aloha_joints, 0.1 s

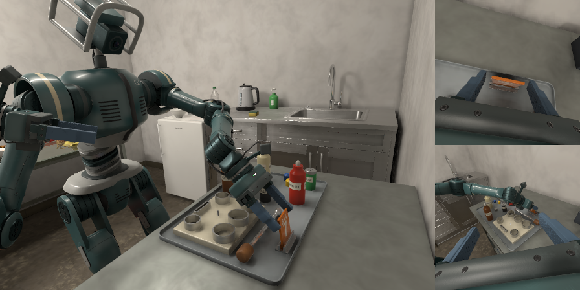R joints 11 31 41 134 -78 97 -24, 350 -266 290, 54 79 -29, 84 -54 7, 110. L joints 75 -1 -89 59 -149 64 74, 667 -45 72, 74 0 -67, 0 -100 0, 76. Torso joints 415. Base. Camera 832 -538 390, -53 80 -27, 84 54 -6
[1.313, -0.015, -1.552, 1.026, -2.599, 1.114, 1.287, 0.69, 0.200, 0.536, 0.717, 2.333, -1.363, 1.687, -0.420, 1.00, 0.415, 0.000, 0.000, 0.000]

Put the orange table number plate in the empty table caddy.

[1.313, -0.061, -1.609, 0.903, -2.567, 1.023, 1.285, 0.69, 0.202, 0.539, 0.717, 2.333, -1.362, 1.687, -0.417, 1.00, 0.414, 0.000, 0.000, 0.000]
